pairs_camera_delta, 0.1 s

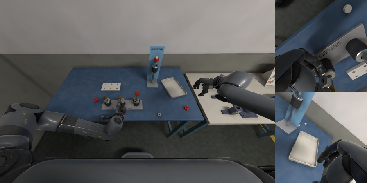R 400 -4 605, -1 62 79, 0 -79 62, 43, tips 16 17 123, 26 77 124, 6 76 124, -13 40 67. L -131 95 695, -1 -79 62, -11 -61 -78, 35, tips 17 -21 124, 26 -73 125, 6 -73 125, -13 -41 62. Base. Head 0 52. Camera 697, 0 -62 -79

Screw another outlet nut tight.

R: position x=+0 y=+0 z=+0 grip=+1 thumb thumb_x=+0 thumb_y=-1 thumb_z=+0 index index_x=+0 index_y=+0 index_z=+0 ring ring_x=+0 ring_y=+0 ring_z=-1 | L: position x=+0 y=+0 z=+0 rotation rx=+0.5 ry=+20.4 rz=-15.3 grip=+1 thumb thumb_x=+0 thumb_y=+1 thumb_z=+0 index index_x=+0 index_y=+0 index_z=+0 middle middle_x=+0 middle_y=+0 middle_z=+0 ring ring_x=+0 ring_y=+0 ring_z=+4 | base forward=+0 left=+0 turn_left=+0.0
